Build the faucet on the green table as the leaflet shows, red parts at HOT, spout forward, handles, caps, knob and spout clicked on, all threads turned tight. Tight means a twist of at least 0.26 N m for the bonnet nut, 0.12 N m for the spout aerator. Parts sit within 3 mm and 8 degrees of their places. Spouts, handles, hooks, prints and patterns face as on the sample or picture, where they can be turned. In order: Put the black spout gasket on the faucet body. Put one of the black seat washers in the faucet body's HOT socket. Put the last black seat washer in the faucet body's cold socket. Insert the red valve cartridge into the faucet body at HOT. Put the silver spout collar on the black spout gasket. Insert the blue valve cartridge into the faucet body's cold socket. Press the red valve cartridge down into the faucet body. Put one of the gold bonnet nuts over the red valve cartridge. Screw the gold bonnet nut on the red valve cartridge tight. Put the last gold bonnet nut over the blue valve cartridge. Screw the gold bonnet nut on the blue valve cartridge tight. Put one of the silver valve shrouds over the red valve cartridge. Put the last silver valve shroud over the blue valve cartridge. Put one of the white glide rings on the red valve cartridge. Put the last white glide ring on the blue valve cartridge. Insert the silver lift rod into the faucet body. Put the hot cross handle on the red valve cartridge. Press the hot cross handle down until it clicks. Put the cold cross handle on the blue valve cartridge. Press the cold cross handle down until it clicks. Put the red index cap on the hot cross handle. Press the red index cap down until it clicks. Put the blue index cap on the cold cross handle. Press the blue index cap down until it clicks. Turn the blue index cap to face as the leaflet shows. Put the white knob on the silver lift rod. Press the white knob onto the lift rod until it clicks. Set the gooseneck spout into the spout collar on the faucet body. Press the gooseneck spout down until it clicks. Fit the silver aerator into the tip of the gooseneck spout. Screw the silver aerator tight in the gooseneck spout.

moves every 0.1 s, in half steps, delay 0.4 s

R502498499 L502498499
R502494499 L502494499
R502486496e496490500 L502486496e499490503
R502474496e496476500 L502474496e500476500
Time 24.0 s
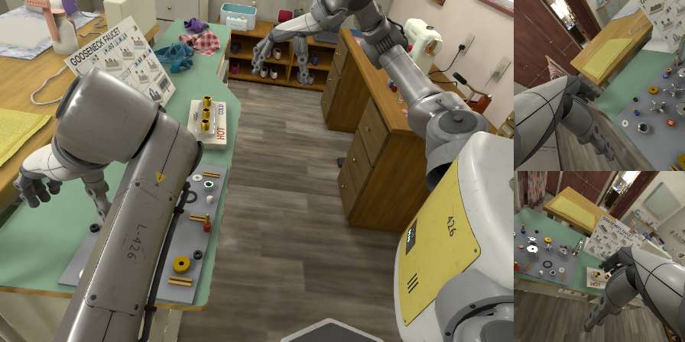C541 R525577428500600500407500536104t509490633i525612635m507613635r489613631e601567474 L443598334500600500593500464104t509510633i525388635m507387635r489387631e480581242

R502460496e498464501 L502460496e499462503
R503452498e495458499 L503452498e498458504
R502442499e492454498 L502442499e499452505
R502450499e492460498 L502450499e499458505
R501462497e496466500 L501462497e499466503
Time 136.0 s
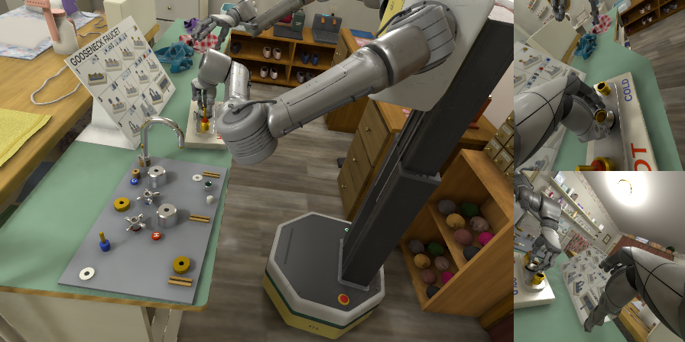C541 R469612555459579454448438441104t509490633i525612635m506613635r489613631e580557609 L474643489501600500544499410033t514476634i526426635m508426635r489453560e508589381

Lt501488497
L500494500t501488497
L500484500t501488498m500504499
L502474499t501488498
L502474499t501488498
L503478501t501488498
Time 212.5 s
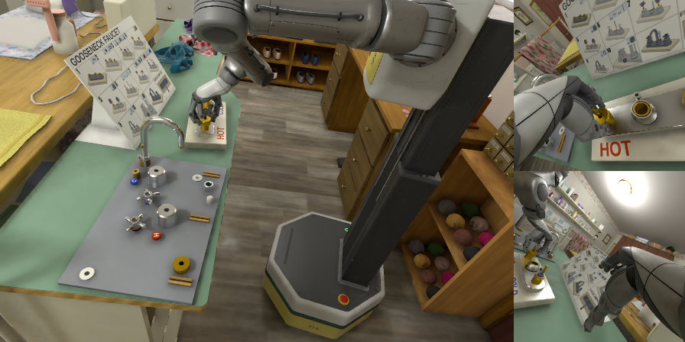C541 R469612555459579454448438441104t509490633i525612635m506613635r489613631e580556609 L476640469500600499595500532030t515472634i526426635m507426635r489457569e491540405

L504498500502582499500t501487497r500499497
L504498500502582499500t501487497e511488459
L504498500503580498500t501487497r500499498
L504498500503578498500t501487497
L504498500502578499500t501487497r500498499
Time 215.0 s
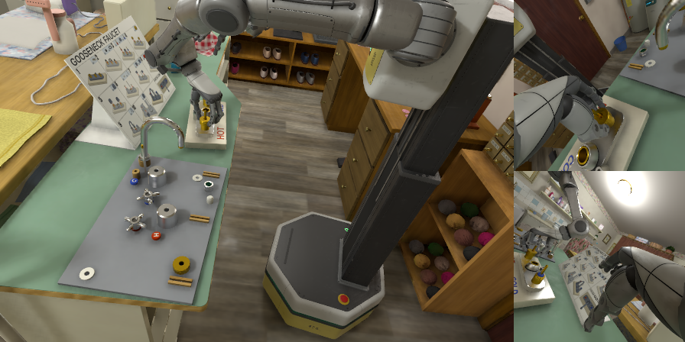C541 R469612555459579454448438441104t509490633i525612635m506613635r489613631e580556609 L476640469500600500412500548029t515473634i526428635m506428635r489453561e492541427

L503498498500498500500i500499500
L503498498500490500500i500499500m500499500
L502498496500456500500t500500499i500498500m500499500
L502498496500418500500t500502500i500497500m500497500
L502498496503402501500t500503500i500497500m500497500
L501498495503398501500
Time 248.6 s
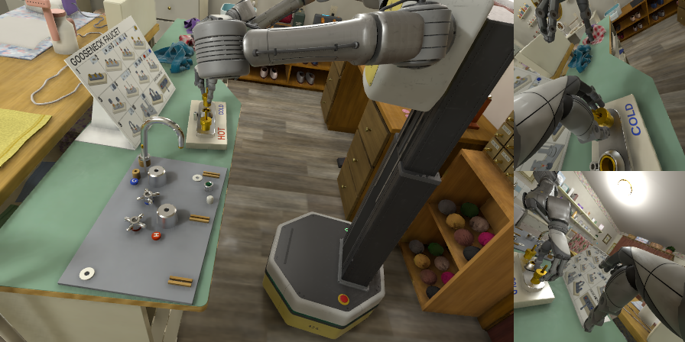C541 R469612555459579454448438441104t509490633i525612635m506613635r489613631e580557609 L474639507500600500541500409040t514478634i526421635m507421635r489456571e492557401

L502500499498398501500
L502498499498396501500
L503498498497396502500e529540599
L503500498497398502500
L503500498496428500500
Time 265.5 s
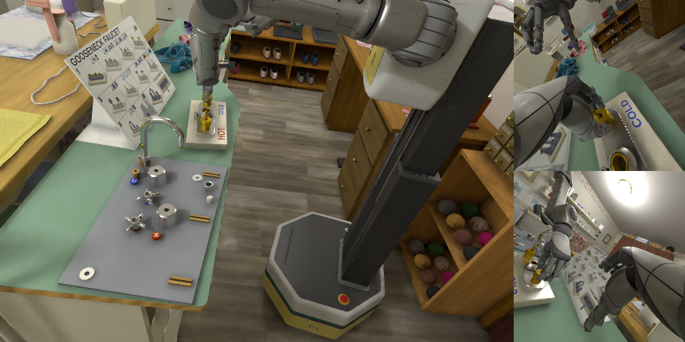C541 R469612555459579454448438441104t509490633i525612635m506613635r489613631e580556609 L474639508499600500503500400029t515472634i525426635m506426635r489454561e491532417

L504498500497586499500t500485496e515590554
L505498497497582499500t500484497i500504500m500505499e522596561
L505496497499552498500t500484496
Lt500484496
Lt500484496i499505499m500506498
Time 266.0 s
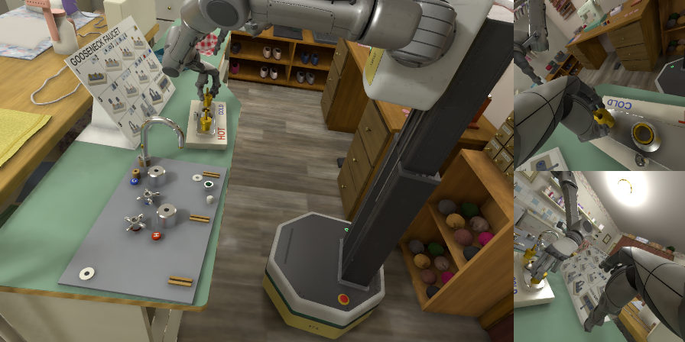C541 R469612555459579454448438441104t509490633i525612635m506613635r489613631e580556609 L474639508499600501426500433029t515473634i525427635m506427635r488453560e494543432

Lt500484496
Lt500488497i499504499m500505498
L506498499t500496499i500501499m500502499
Lt500501500i501500500m500499500
L506498499500496500500i500499500
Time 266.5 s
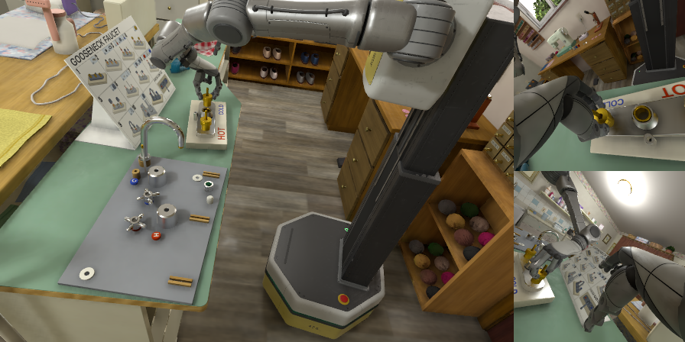C541 R469612555459579454448438441104t509490633i525612635m506613635r489613631e580556609 L474639507500600500412500452029t515472634i526427635m506427635r488453560e496550437

L505498497500488500500i500499500m500499500
L503500498500454500500t500499500i500498500m500498500
L503500498500420500500t500501499i500496500m500497500
L502496496502402499500t500503499i500496500m500496500
L503494498503398501500
L503496498503398501500r500501503
L502496499503400501500t500500501r500501505
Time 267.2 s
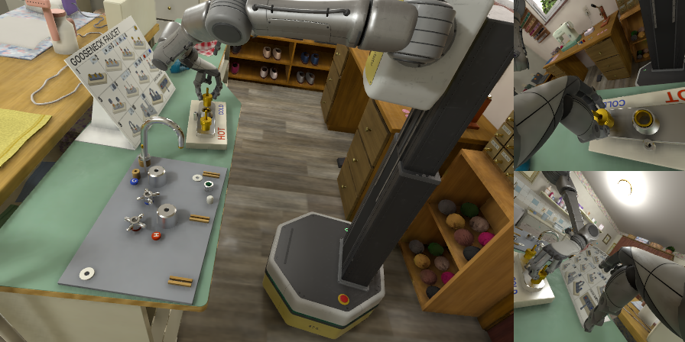C541 R469612555459579454448438441104t509490633i525612635m506613635r489613631e580556609 L474640508500600499426499433035t514476634i526425635m506424635r488453560e493546428

L502496499501404502500r500501506
L503498501501410502500r501501506
L502498499501412502500m501500500r501501505
L501498497501412502500r500502504e510474550
L501496497501412502500e506504538
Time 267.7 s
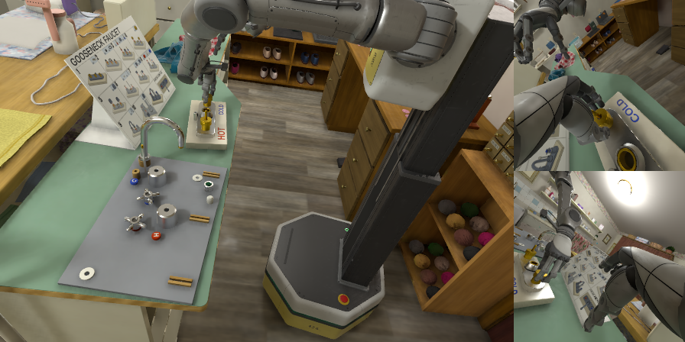C541 R469612555459579454448438441104t509490633i525612635m506613635r489613631e580556609 L474639508500600500500500400041t514478634i526421635m506421635r488454563e491536417

L501498497498412501500r500501501e502528527
L501500495498410501500
L504502495498408501500
L503500498497408502500e518520575
L502498499497408502500e522520578
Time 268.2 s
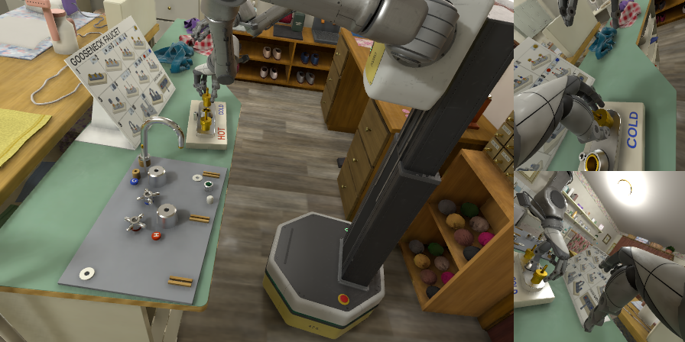C541 R469612555459579454448438441104t509490633i525612635m506613635r489613631e580556609 L474639508501600501573500432041t514478634i526421635m507421635r489457571e493527426

L503496498498408501500
L503498498498414501500e523530563
L504500495498446501500
L503498498498480501500
L502498496
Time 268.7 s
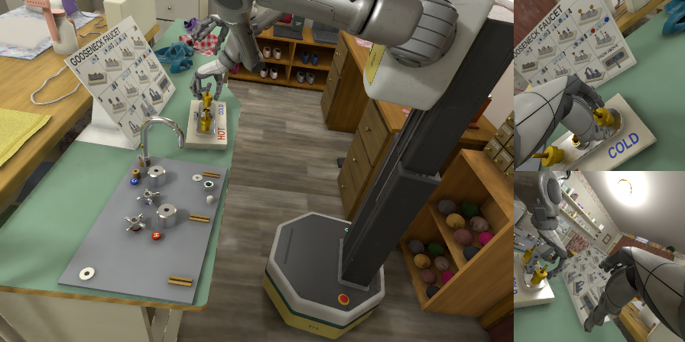C541 R469612555459579454448438441104t509490633i525612635m506613635r489613631e580556609 L474639508501600501600499509040t514478634i526421635m507421635r489457571e496533439

hold
Lt500497500i500501500m500502500
L502498499t501494500i500505500m500505500
L502498499500502500500i500508500m500505500
L501498497500510500500t501495500i500504500m500505500
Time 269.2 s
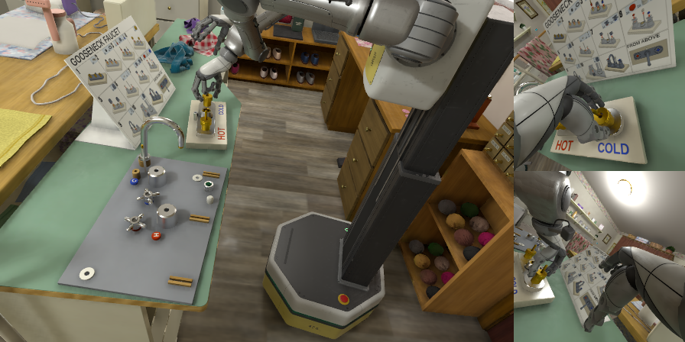C541 R469612555459579454448438441104t509490633i525612635m506613635r489613631e580556609 L474639508500600500588499548040t514478634i526421635m507421635r489457571e499536447

L502498496500518500500t500498500i499500500m500501500
L503498498500534500500t501494498i499502499m500503498r500500499
L502498499501550502500t501488497i499506499m500505498r500500497e491486477
L502498499501560502500t501485496i499508498m499507497r500500497
L502496499502568499500t501486497r500500497
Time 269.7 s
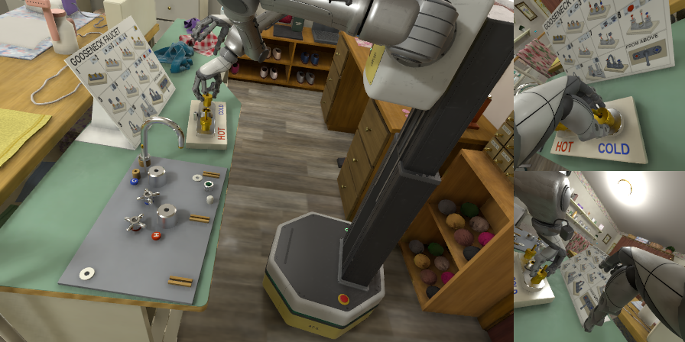C541 R469612555459579454448438441104t509490633i525612635m506613635r489613631e580556609 L474639508500600500589500546032t515473635i526425636m507425636r489457571e499536447

L502496499502572499500t501486497i499508498m500507498r500500497e485486451
L502498499502572499500t501486496r500500497
L502498499502572499500t501486496r500500497
L502496499502572499500t500486497i500507499r500499497e489500449
L502496499502572499500t500486497r500499497
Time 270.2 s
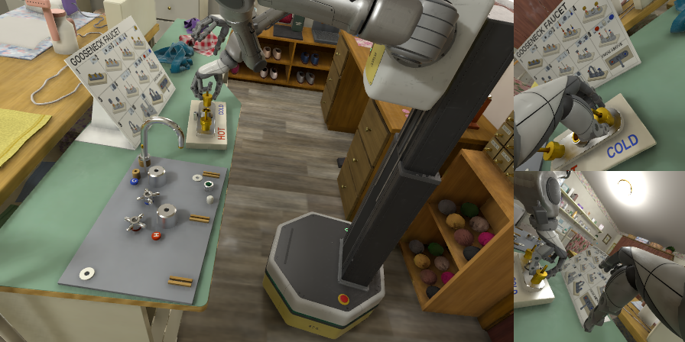C541 R469612555459579454448438441104t509490633i525612635m506613635r489613631e580556609 L474639508500600499600500500030t515471634i525425635m506426635r489457568e496532438

L502498499502572499500t500486497
L504498500502572499500t500485496r500499498
L504498500502572499500t500485496
L503498498502574499500t500485496r500499499
L504498500502574499500t500485496r500498499
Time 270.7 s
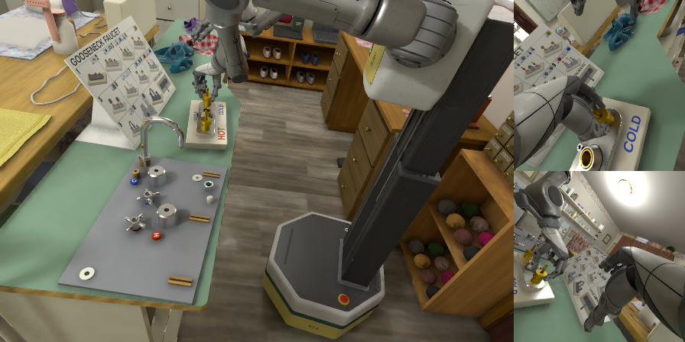C541 R469612555459579454448438441104t509490633i525612635m506613635r489613631e580556609 L474639508500600499578500437030t515472634i526426635m507426635r489456563e492530425

L504498500501572497500t500485496
L504498500501574497500t500485496m500505498
L504498500501576497500t500484496e502532527
L504498500501578497500t500485496
L504498500499582498500t500485497i499505499
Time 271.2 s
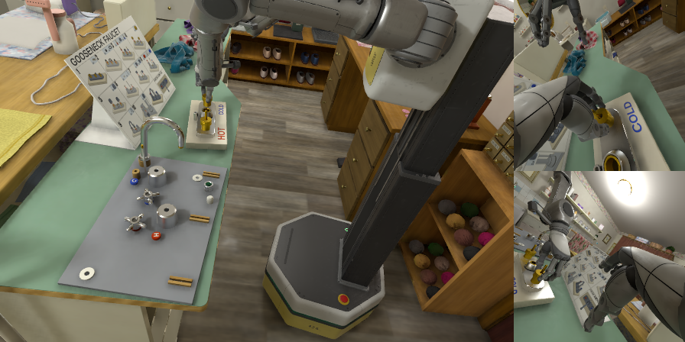C541 R469612555459579454448438441104t509490633i525612635m506613635r489613631e580556609 L474639508499600500520500402030t515473634i526427635m507427635r489454561e491532417

L504498500500584500500t500485497e513552566
L504498500499584498500t500485496e521568571
L504498500499576498500t500484496e525576571
L506498499499548498500t500484496
Lt500485496
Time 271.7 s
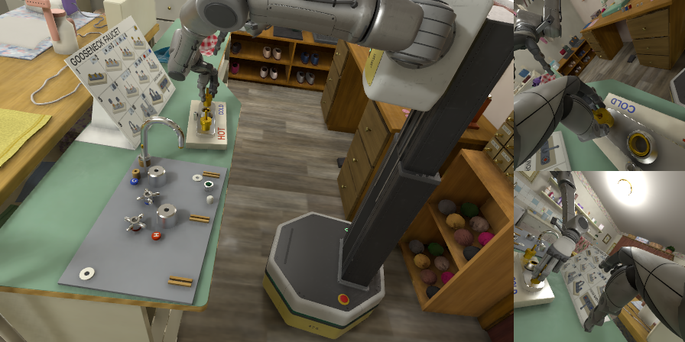C541 R469612555459579454448438441104t509490633i525612635m506613635r489613631e580556609 L474639508499600500449500414030t515473634i526427635m506427635r489453560e492539425

Lt500485496
Lt500485496
Lt500489497i499504499m500504499
Lt500496500i500501500m500501500
Lt500501500i500499500m500499500
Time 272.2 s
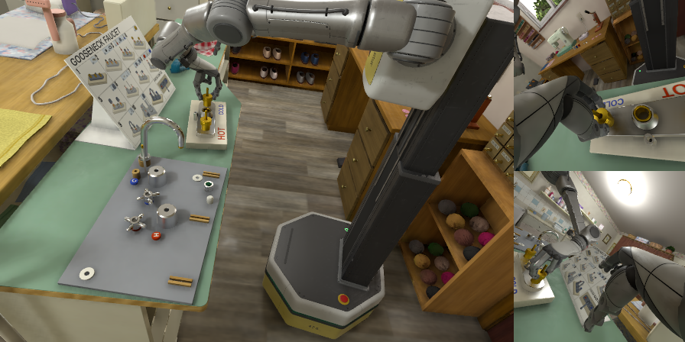C541 R469612555459579454448438441104t509490633i525612635m506613635r489613631e580556609 L474639508500600500412500452030t515472634i526427635m506427635r489453560e496550437

L506498499500496500500
L503498498500488500500i500499500m500499500
L503498498500452500500t500499500i500498500m500498500
L503498498500412500500t500501500i500496500m500497500
L503496498503392501500t500502500i500496500m500497500
L503496498503388501500t500502499
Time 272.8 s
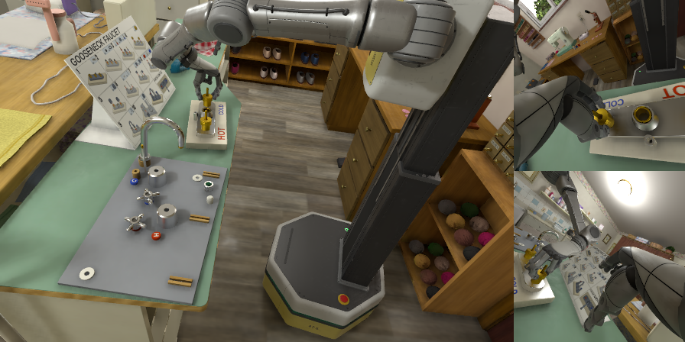C541 R469612555459579454448438441104t509490633i525612635m506613635r489613631e580556609 L474639508500600500413500451033t514475634i526426636m506426635r489453560e496550437

L503496498503386501500r500501503
L503496501503386501500m500499500r500503507
L502496499503392501500t500499500r500503507
L502496499501398502500r500502506
L501498497501400502500r500501504e513466562
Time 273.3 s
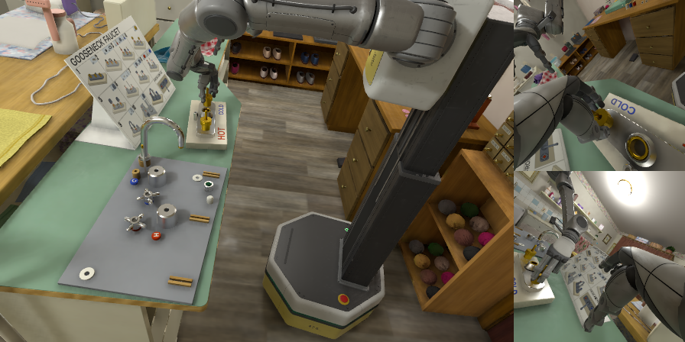C541 R469612555459579454448438441104t509490633i525612635m506613635r489613631e580556609 L474640508500600499479499402040t514478634i526421636m506422635r489453560e491537418

L499498498501400502500r500500503e507502544
L500498496498400501500e502536531
L502500492496400500500
L503502494497398502500e515524570
L503500498497396502500
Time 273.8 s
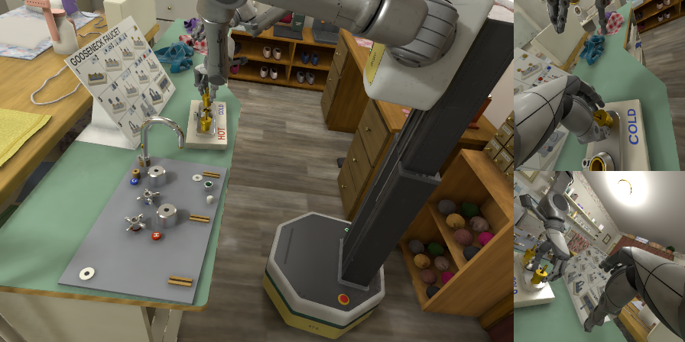C541 R469612555459579454448438441104t509490633i525612635m506613635r489613631e580556609 L474639508501600501562500422040t514477634i526421636m506421635r489457569e493526425

L503498498497396502500e525528578
L505498497498404501500
L505498497498440501500
hold
L502498496498496501500
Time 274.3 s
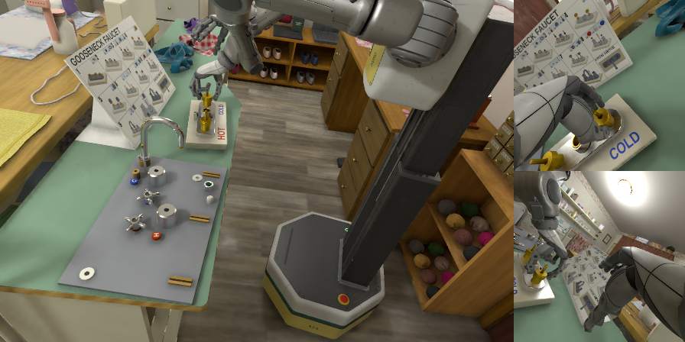C541 R469612555459579454448438441104t509490633i525612635m506613635r489613631e580556609 L474639508501600501600499504040t514477634i526421636m506421635r489456571e495534438

hold
Li500502500m500501500
Lt501496500i500506500m500505500
L501500497500502500500t501493501
L500500496500510500500t501496501i500501500m500501500
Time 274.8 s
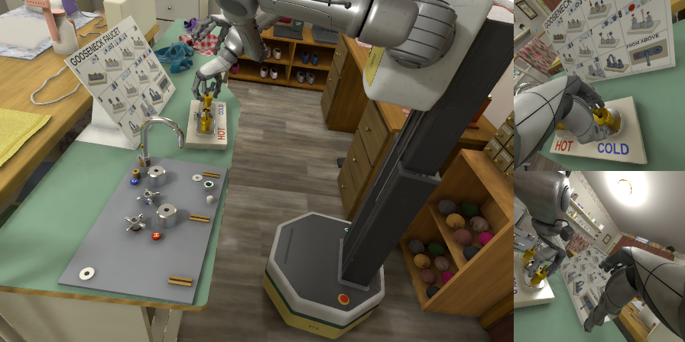C541 R469612555459579454448438441104t509490633i525612635m506613635r489613631e580556609 L474639508500600500588500548040t514477634i526421636m506421635r489456571e498538446

L502498496500518500500t501496500m500499500e496494493
L502498496500534500500t500496499i499505499m500503499
L501498497501550502500t501491497i499508498m500506498r500500497
L502500496503564501500t501486496i499510498m500508498e487484461
L501498497502574499500t501487496r500500497
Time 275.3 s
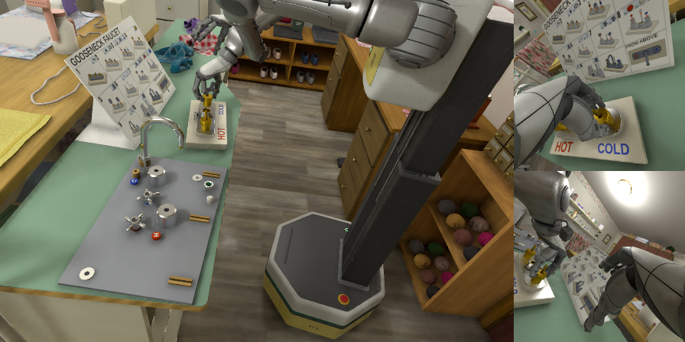C541 R469612555459579454448438441104t509490633i525612635m506613635r489613631e580556609 L474640508500600500589500545032t515473635i526425636m506424635r489456571e498538446

L502496499500578500500t501487497r500500497
L502498499500580500500t501487497r500500497e486488444
L503498498502580499500t501486497i499507498r500500497
L503498498502580499500t501486496r500499497
L503498498502582499500t501486497r500499497e490506448
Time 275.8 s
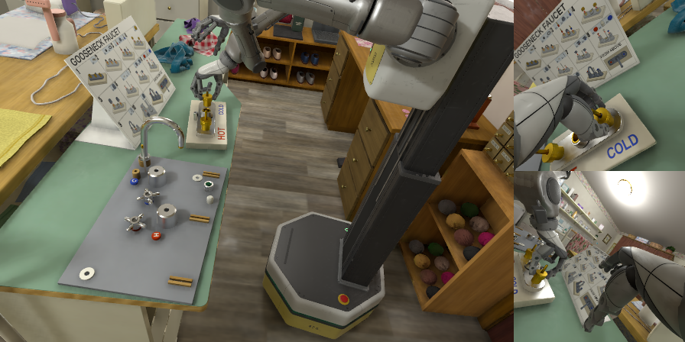C541 R469612555459579454448438441104t509490633i525612635m506613635r489613631e580556609 L474640508500600500600500498030t515472634i526426635m506426635r489456568e495533437

L503498498501584497500t501486497r500499497
L502498499501584497500t501486497r500499498
L502498499503582498500t500486497r500499499
L503498498503582498500t501486497i499506499r500498499
L503498498501582497500t501485496
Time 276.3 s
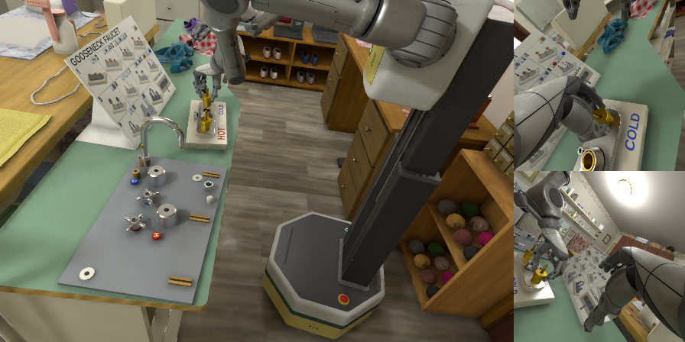C541 R469612555459579454448438441104t509490633i525612635m506613635r489613631e580556609 L474640508499600499565500424029t515472634i526427635m506426635r489455562e492531421

L502498499501584497500t501485496
L503498498501584497500t500485496e503536537
L503498498499586498500t500486497
L503498501499590498500t500486496
L504498502499592498500t500486496e519576577
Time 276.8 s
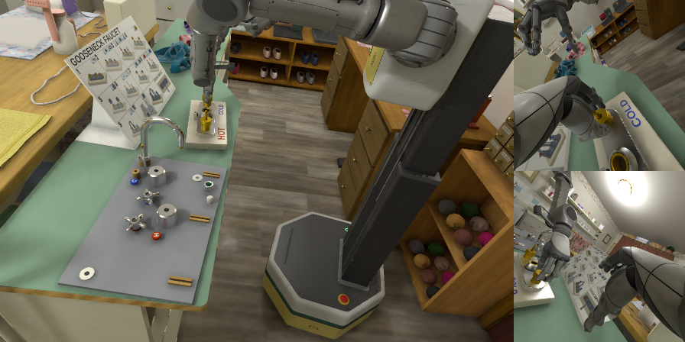C541 R469612555459579454448438441104t509490633i525612635m506613635r489613631e580556609 L474640508499600500492500400029t515473634i526427635m506426635r489453560e491534420

L504498500499586498500t500486496
L503498498499554498500t500485497m500504499e523560556
Lt500486497
L506496499t500486497
Lt500486496
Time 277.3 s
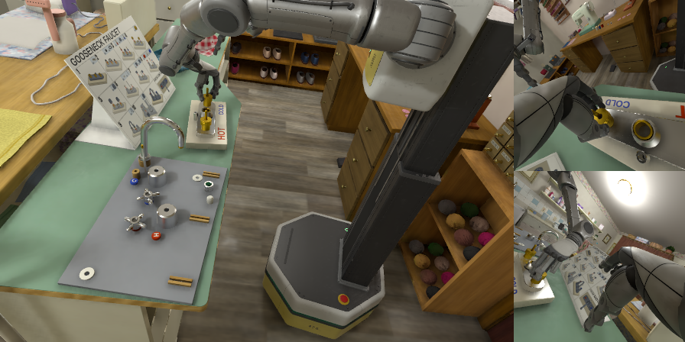C541 R469612555459579454448438441104t509490633i525612635m506613635r489613631e580556609 L474640508499600500426500432030t515473634i525427635m506427635r489453560e494544431

Lt500489498i500505499m501504499
Lt500496500i500502500m500501500
L506498499t500501500i500499500m500499500
L506498499500498500500
L503498498500488500500i500498500m500499500
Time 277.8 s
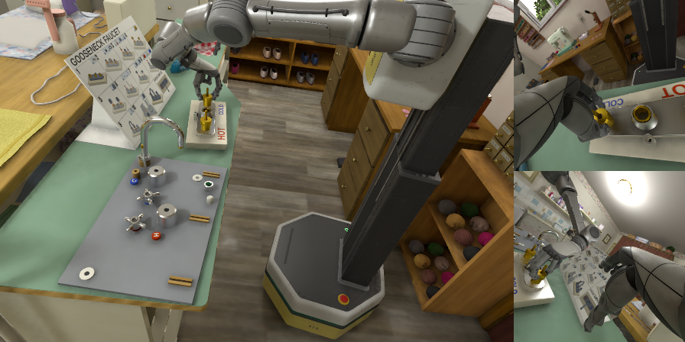C541 R469612555459579454448438441104t509490633i525612635m506613635r489613631e580556609 L474640507500600500412500452030t515473634i526427636m506427635r489453560e496551437

L503498498500456500500t500499500m500498500
L502498496501422502500t500501500i500497500m500496500
L502496496501406502500t500502499i500497500
L502494496503400501500
L503496498503398501500t500501500i500498500r500502504
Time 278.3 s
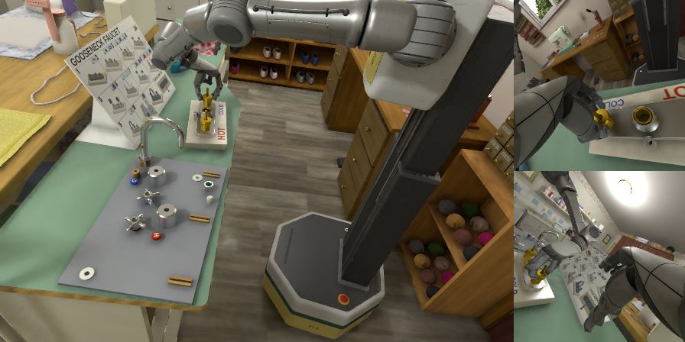C541 R469612555459579454448438441104t509490633i525612635m506613635r489613631e580556609 L474640508500600500414500449034t514476634i526426636m506426635r489453560e495550437

L502498499503400501500r500503507
L502496499503406501500r500503507
L502496499503410501500m501500500r500501506
L502498499500412500500r500500504
L502498499500412500500
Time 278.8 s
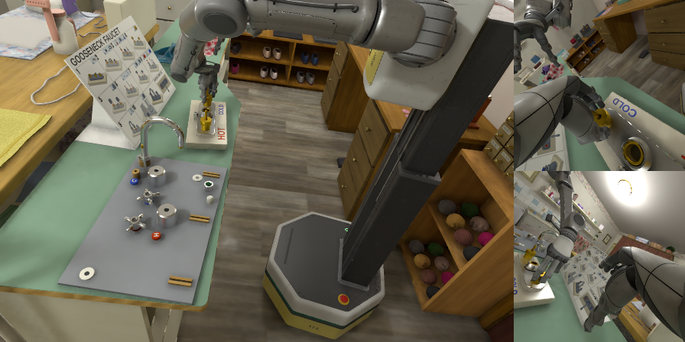C541 R469612555459579454448438441104t509490633i525612635m506613635r489613631e580556609 L474640508500600499480499402040t514478634i526422636m506422635r489454561e491539418

L499498498499412503500e508496546
L500498496499412503500r500500501e505518536
L502500492497408502500
L501500495497412502500
L505500497497444502500
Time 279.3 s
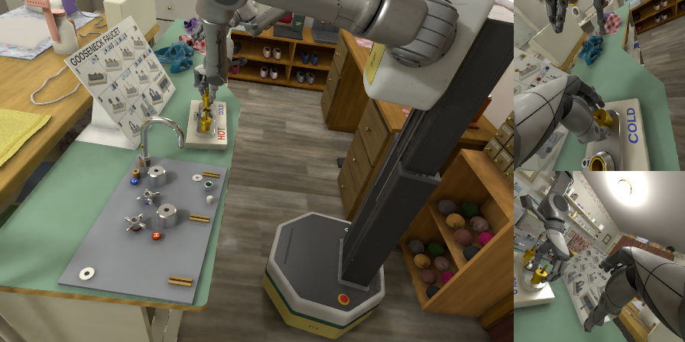C541 R469612555459579454448438441104t509490633i525612635m506613635r489613631e580556609 L474640508501600501560500420040t514478634i526421636m507422635r489456570e493527425

hold
hold
hold
hold
Lt500498500i500503500m500502500
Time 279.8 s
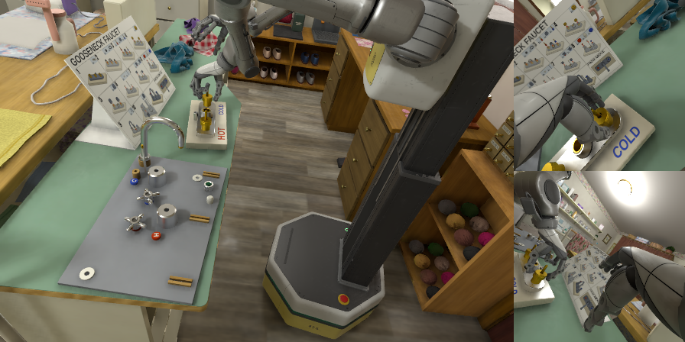C541 R469612555459579454448438441104t509490633i525612635m506613635r489613631e580556609 L474640508501600500598499481040t514478634i526421636m507422635r489456571e495530436

L502498499500502500500t501495500i500506500m500505500
L501498497500508500500i500506500m500505500
L501498497500518500500t501496500i500501500m499500500
L502498496502534499500t501496500m500499499e494498478
L502498496502548499500t500496499i499505499m500503499
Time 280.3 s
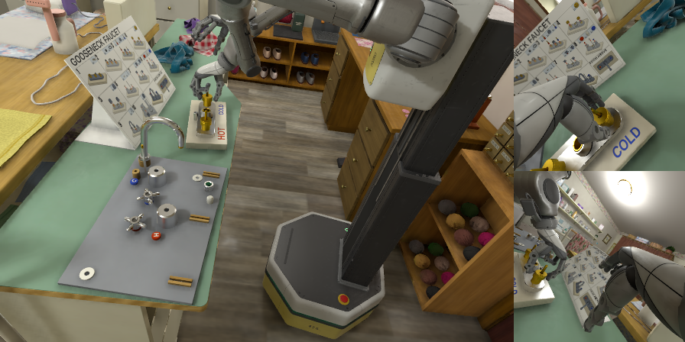C541 R469612555459579454448438441104t509490633i525612635m506613635r489613631e580556609 L474640508500600500598500482039t514477634i526422636m507422635r489456571e495530436

L502498496501552502500t500492498i499508498m500508498r500500497
L501498497500550500500t501488497i499511498m500510498
L500498496502548499500t501487497i499509498m500508498r500500497e494504469
L502498496502546499500t500487497r500500497
L502498496502530499500t500487497r500500497
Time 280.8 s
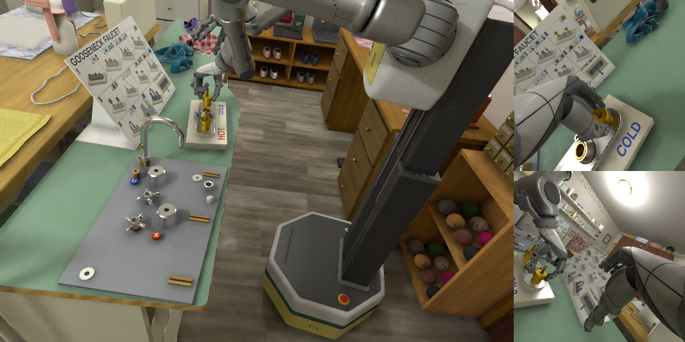C541 R469612555459579454448438441104t509490633i525612635m506613635r489613631e580556609 L474640508500600500591500460032t515472634i526425636m507424635r489456571e494529431

L502498496t500487497r500500497
Lt500487497r500499497
Lt500487497r500499497
L503498498t501483495i499511497m500508497r500499497
L503498498500504500500t502469488i498518494m500515494r500499498
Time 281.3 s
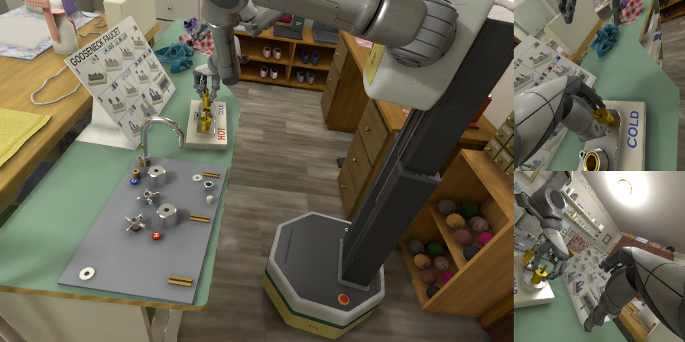C541 R469612555459579454448438441104t509490633i525612635m506613635r489613631e580556609 L474640508500600500568500427029t515472634i526427636m506427635r489456566e492529423

L503498498500510500500t505457480i497524491m500521491
L503498498500516500500t504457480i496524491r500499499
L502498499500522500500t504458480
L502498499500530500500t504458480
L502498496500536500500t504458480
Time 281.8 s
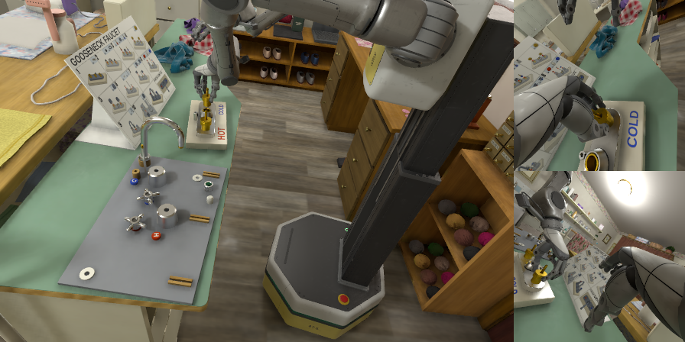C541 R469612555459579454448438441104t509490633i525612635m506613635r489613631e580556609 L474640508500600500568500426028t515472634i526427636m506427635r489455562e492529423

L501498497502538499500t504458480
L502498499502540499500t504458480m499522490
L502498499500540500500t504458480
L502498499500538500500t504458480
L501498497500538500500t504458481m502521491
